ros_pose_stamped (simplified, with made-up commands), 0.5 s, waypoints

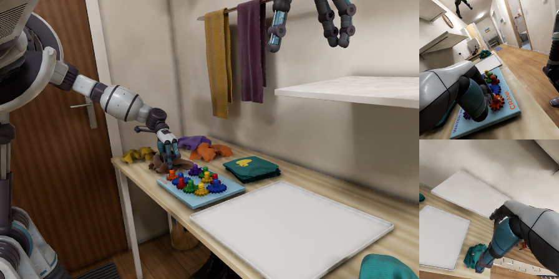R 564 -354 526, 0 0 -100, 100 0 0, 119, tips 21 -14 152, 30 130 154, 6 130 155. L 455 377 78, -2 -35 -94, -22 92 -34, 0, tips 30 -54 100, 26 -58 153, 9 -54 93. Camera 165 -845 518, 35 90 -26, 92 -38 -8
right_pose: {position: {x: 0.5635, y: -0.3537, z: 0.5264}, orientation: {x: 0.707, y: 0.707, z: 0.001, w: 0.000}}
right_gripper: {position: 0.1190}
right_thumb: {thumb_x: 0.0213, thumb_y: -0.0136, thumb_z: 0.1519}
right_index: {index_x: 0.0299, index_y: 0.1296, index_z: 0.1536}
right_middle: {middle_x: 0.0057, middle_y: 0.1303, middle_z: 0.1545}
left_pose: {position: {x: 0.4552, y: 0.3771, z: 0.0783}, orientation: {x: 0.105, y: -0.979, z: 0.174, w: 0.030}}
left_gripper: {position: 0.0000}
left_thumb: {thumb_x: 0.0298, thumb_y: -0.0543, thumb_z: 0.0998}
left_index: {index_x: 0.0262, index_y: -0.0575, index_z: 0.1529}
left_middle: {middle_x: 0.0088, middle_y: -0.0543, middle_z: 0.0931}

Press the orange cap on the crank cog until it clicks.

right_pose: {position: {x: 0.5661, y: -0.3525, z: 0.5247}, orientation: {x: 0.707, y: 0.707, z: 0.000, w: 0.000}}
right_thumb: {thumb_x: 0.0212, thumb_y: -0.0135, thumb_z: 0.1519}
right_index: {index_x: 0.0300, index_y: 0.1295, index_z: 0.1536}
left_pose: {position: {x: 0.4541, y: 0.3772, z: 0.0592}, orientation: {x: 0.105, y: -0.980, z: 0.169, w: 0.029}}
left_thumb: {thumb_x: 0.0298, thumb_y: -0.0545, thumb_z: 0.0997}
left_index: {index_x: 0.0260, index_y: -0.0595, index_z: 0.1532}
left_middle: {middle_x: 0.0089, middle_y: -0.0542, middle_z: 0.0931}
